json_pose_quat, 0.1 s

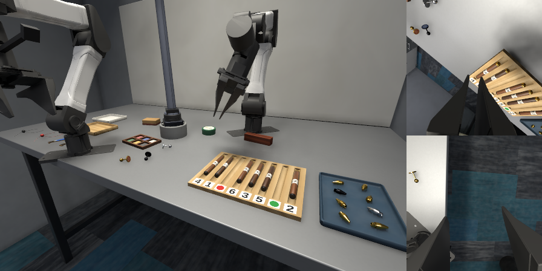R 234 -300 166, 29 19 -94, 85 -50 17, 75. L 198 106 116, 23 -51 -83, 39 83 -40, 15. Camera 688 -72 238, -91 25 -33, 27 96 -2
{"right": {"position": [0.234, -0.300, 0.166], "rotation": [0.006, -0.847, -0.501, -0.176], "gripper": 0.075}, "left": {"position": [0.198, 0.106, 0.116], "rotation": [0.166, 0.167, 0.942, -0.241], "gripper": 0.015}}

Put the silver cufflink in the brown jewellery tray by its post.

{"left": {"position": [0.185, 0.086, 0.112], "rotation": [0.185, 0.279, 0.911, -0.242]}}
